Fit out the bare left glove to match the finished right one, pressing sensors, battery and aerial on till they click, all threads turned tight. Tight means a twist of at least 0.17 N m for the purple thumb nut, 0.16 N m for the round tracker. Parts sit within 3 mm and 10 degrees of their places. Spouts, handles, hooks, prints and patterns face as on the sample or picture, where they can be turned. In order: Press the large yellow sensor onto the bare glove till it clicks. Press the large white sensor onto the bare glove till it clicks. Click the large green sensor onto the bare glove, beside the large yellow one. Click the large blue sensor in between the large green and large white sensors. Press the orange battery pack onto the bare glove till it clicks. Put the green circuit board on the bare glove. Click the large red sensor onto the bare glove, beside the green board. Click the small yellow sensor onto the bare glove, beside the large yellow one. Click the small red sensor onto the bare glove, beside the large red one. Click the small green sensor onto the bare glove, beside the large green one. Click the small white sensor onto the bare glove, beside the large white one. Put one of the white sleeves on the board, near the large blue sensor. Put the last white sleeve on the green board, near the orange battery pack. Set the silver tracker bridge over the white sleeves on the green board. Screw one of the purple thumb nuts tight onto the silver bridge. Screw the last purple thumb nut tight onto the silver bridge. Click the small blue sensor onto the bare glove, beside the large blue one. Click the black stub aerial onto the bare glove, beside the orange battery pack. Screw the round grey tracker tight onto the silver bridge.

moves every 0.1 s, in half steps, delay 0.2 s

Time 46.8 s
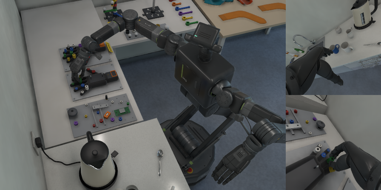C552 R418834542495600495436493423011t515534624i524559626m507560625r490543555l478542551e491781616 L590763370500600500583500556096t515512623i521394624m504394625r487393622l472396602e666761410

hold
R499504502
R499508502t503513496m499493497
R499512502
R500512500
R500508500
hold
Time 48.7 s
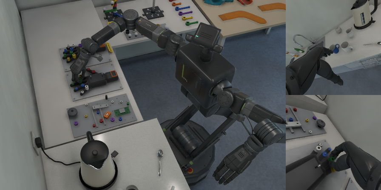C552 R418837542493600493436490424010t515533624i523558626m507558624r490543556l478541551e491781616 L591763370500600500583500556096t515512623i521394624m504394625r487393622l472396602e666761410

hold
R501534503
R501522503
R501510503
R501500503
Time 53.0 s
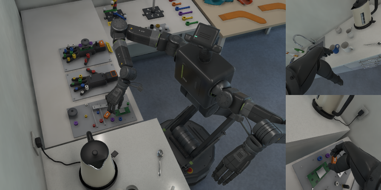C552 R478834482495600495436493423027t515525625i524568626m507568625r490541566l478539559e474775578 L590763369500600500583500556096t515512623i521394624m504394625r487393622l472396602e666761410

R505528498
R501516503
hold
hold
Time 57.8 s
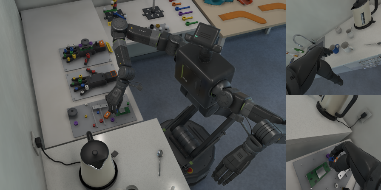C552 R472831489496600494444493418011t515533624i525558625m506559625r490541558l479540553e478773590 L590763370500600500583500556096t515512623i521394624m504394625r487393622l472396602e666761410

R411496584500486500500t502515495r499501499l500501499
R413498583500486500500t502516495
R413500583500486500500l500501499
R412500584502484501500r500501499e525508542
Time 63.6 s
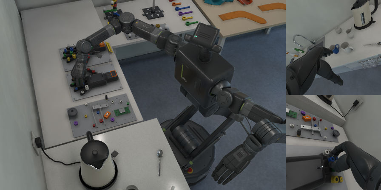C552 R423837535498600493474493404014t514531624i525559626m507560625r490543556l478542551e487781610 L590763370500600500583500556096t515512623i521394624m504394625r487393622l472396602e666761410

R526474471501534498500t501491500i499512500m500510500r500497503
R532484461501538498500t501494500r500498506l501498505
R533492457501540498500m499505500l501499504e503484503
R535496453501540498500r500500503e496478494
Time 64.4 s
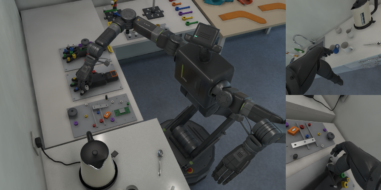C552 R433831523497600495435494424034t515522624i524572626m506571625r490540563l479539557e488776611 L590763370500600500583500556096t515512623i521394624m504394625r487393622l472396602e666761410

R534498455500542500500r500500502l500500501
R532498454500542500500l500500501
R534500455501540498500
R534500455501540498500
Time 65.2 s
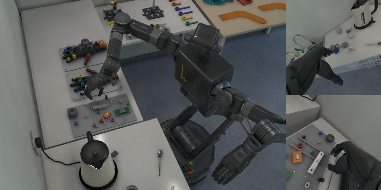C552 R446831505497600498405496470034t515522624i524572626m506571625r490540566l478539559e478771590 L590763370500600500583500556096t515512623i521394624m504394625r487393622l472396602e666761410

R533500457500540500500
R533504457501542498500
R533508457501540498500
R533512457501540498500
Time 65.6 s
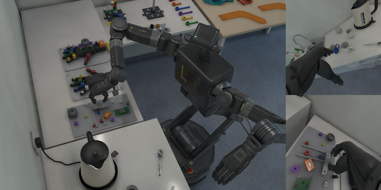C552 R453831496497600499400496497034t515522624i524572626m506571625r490540566l478539559e475768573 L590763369500600500583500556096t515512623i521394624m504394625r487393622l472396602e666761410

R531518463501540498500e500504415
R527528469501540498500e503512418
R520536475501540498500e504522429
R511536487501534498500e503526446
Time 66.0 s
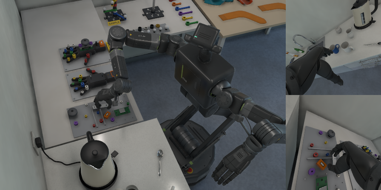C552 R460834488498600500403498525034t515522624i524572626m506571625r490540566l478539559e474769556 L590763369500600500583500556096t515512623i521394624m504394625r487393622l472396602e666761410

R504526495500526500500e503516469
R499512502500516500500
hold
hold
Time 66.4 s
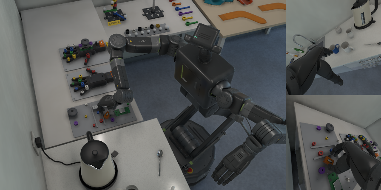C552 R462840485498600501411498545034t515522624i524572626m506571625r490540566l478539559e475773549 L590763369500600500583500556096t515512623i521394624m504394625r487393622l472396602e666761410

hold
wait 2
R501496503
hold
hold
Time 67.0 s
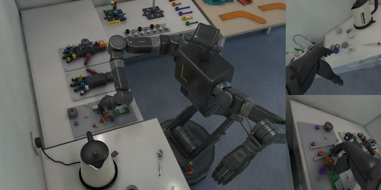C552 R462840485499600502411498546034t515522624i524572626m506571625r490540566l478539559e475773549 L590763369500600500583500556096t515512623i521394624m504394625r487393622l472396602e666761410

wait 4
R499506502498500499500
R501514503
R501516503
R499512502
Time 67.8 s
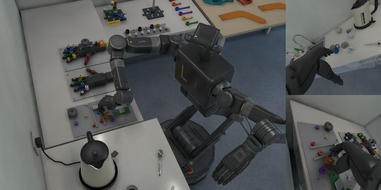C552 R462841485499600501411499546034t515522624i524572626m506571625r490540566l478539559e475774549 L590763369500600500583500556096t515512623i521394624m504394625r487393622l472396602e666761410

R499506502
hold
hold
hold
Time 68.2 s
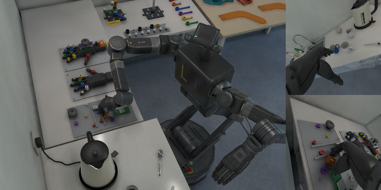C552 R462843485499600501411499546034t515522624i524572626m506571625r490540566l478539559e475775549 L590763369500600500583500556096t515512623i521394624m504394625r487393622l472396602e666761410

Rt500504500i500494499m500496500
hold
Rt500504500i500495500m500496500
Rt500503500i500496500m500496500
Rt500503500i500496500m500496500
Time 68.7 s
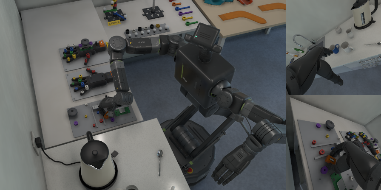C552 R462843485499600501411499546026t515526624i524567625m506568625r490540566l478539559e475775549 L590763369500600500583500556096t515512623i521394624m504394625r487393622l472396602e666761410

Rt500503500i500495500m500496500
Rt500499500i500501500m500495500
Rt500505499i499498499m500498499
Rt501516496i499494498m500495498r500500498l500501498
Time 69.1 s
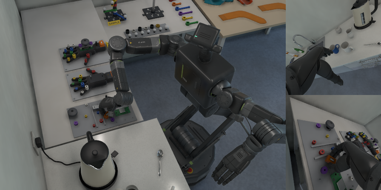C552 R462843485499600501411499546022t515527624i524563626m506563626r490540566l478539559e475775549 L590763369500600500583500556096t515512623i521394624m504394625r487393622l472396602e666761410

Rt502525492i498489497m500491496r500500497l501500497
R499492502t503525491i498488496m500489495r500500497l501501497
R499480502500496500500t503525491i498487496m499488495r500500497l501501498
R501460509499488502500r500500497l501501498
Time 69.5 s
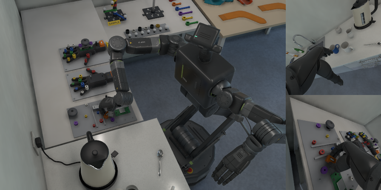C552 R462843485499600501411499546019t515530624i523563625m507563625r490540563l479539556e475775549 L590763369500600500583500556096t515512623i521394624m504394625r487393622l472396602e666761410

R500440522499480502500r500500497l500500498
R503432544500474500500r500500497l500500498
R505436572501472498500e500460596
R509450595500472500500r500501497l500501498e504470619
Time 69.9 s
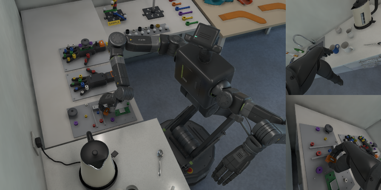C552 R462833489498600501407498536018t515530624i523563625m506563625r490540560l479540554e474769556 L590763369500600500583500556096t515512623i521394624m504394625r487393622l472396602e666761410

R508466608500474500500e514484632
R509482611500474500500
R506492614501474498500r500501499l500501499
R509496612501472498500
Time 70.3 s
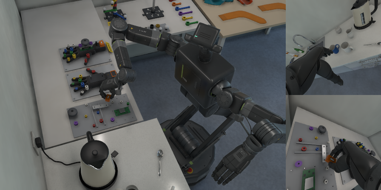C552 R464826509498600500402498518018t515530624i523563625m506563625r490541557l479541552e476766581 L590763370500600500583500556096t515512623i521394624m504394625r487393622l472396602e666761410

R507498612500472500500
R507500612500474500500r499501499
R507500612500474500500
R506498607503474499500
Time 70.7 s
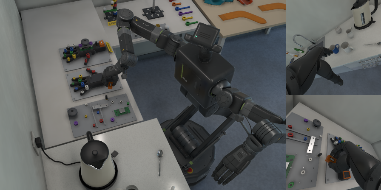C552 R465826531498600500400498499018t515530624i523563625m506563625r490542556l478542551e488773610 L590763370500600500583500556096t515512623i521394624m504394625r487393622l472396602e666761410

R507500601502472501500
R506504586500472500500
R504508570500474500500e601560566
R501512548500476500500
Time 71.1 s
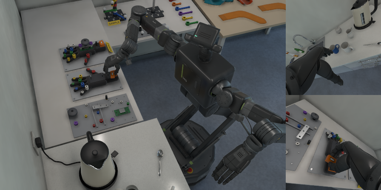C552 R467826550498600500402498480018t515530624i523563625m506563625r490542556l478542551e509785633 L590763370500600500583500556096t515512623i521394624m504394625r487393622l472396602e666761410

R500518523503480499500
R499516508503486499500
hold
R497502501500498500500
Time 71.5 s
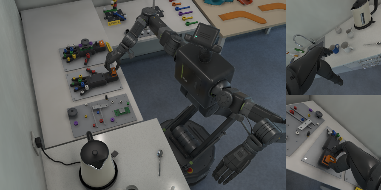C552 R468829557498600500406498467018t515530624i523563625m506563625r490542556l478542551e519791638 L590762370500600500583500556096t515512623i521394624m504394625r487393622l472396602e666761410

Rt502524492r500501500
hold
hold
hold
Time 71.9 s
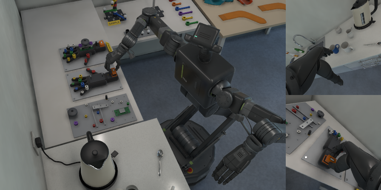C552 R467829557498600500406498466018t515530624i523563625m506563625r490543556l478542551e520791638 L590763370500600500583500556096t515512623i521394624m504394625r487393622l472396602e666761410

R497500497
R497502497
R497502497
hold
hold
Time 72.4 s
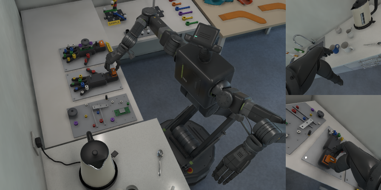C552 R467829557498600500406498466018t515530624i523563625m506563625r490543556l478542551e520791638 L590763370500600500583500556096t515512623i521394624m504394625r487393622l472396602e666761410

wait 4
R498504499499500502500
R501508498
R501514498501502503500
R500516500
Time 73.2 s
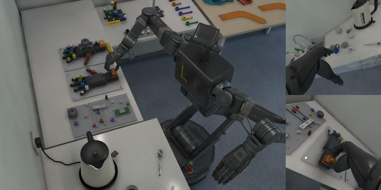C552 R467830556497600500406497466018t515530624i523563625m506563625r490543556l478542551e520791638 L590763370500600500583500556096t515512623i521394624m504394625r487393622l472396602e666761410

hold
hold
hold
R498510499t503530488i498484494m500485493
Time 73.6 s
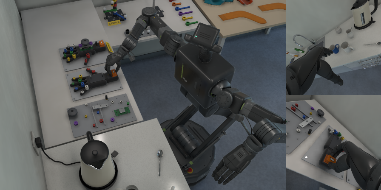C552 R467832556496600500406497467018t515530624i523563625m506563625r490543556l478542551e520791638 L590763370500600500583500556096t515512623i521394624m504394625r487393622l472396602e666761410

R498520499t503531487i498483494m500484493
R498528499
R500534500
R499538502t505532486
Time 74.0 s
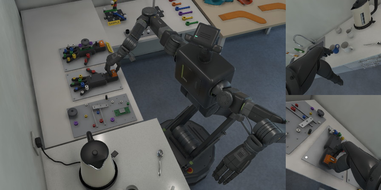C552 R467833556495600500406495467018t514530624i524562625m507563625r490543556l478542551e520791638 L591763370500600500583500556096t515512623i521394624m504394625r487393622l472396602e666761410

R497538501
R497538501
R499534502
hold
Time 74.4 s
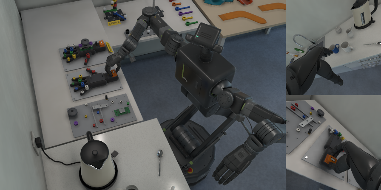C552 R467834556495600500406495467018t513529623i524561625m507562624r490543556l478542551e520790638 L591763370500600500583500556096t515512623i521394624m504394625r487393622l472396602e665760410

R499532502
R499522502
R499510502
R500498500
R500490500
R500490500
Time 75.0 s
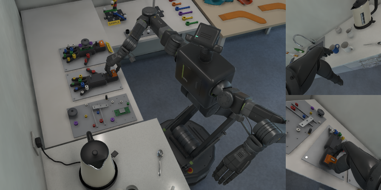C552 R467833556496600500406496467018t514529623i524561625m507562624r490543556l478542551e520790638 L590763370500600500583500556096t515512623i521394624m504394625r487393622l472396602e666760410

hold
hold
hold
hold
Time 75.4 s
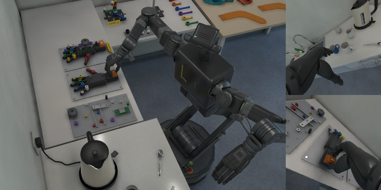C552 R467833556497600501406497467018t514529624i524562625m507562625r490543556l478542551e520790638 L590762370500600500583500556096t515512623i521394624m504394625r487393622l472396602e666761410

R501496498t502517495i498492497m499492497
R501500498t499500500i500499500m500499500
Rt500499500i500501500m500501500
R500496500500498500500t500499500i500502500m500502500
R500486500500494500500t501499500i500502500m500502500
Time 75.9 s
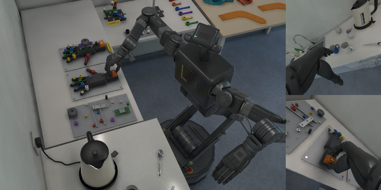C552 R467833556496600500406496467022t514527624i524563626m507564625r490543556l478542551e520790638 L590762370500600500583500556096t515512623i521394624m504394625r487393622l472396602e666761410

R500474496500488500500t500498500i500502500m500502500e504508501
R503470475501478498500t501493500i500508500m500507500r500498503l501498502e485502494
R510476452501466498500t500494500r500497504l500499502
R514484435501458498500r500499506l500498505
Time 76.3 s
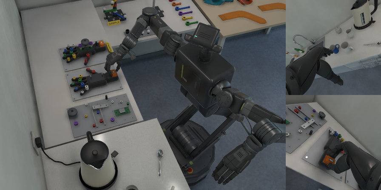C552 R468829555496600500409496459029t514524624i524568626m507568626r490542557l478541552e520791638 L590762370500600500583500556096t515512623i521394624m504394625r487393622l472396602e666761410

R514492428500458500500m499502500r500500504l500499504
R515498427498458499500r500500502
R517500427498458499500r500500502l501500502
R516500429499456497500r500500502
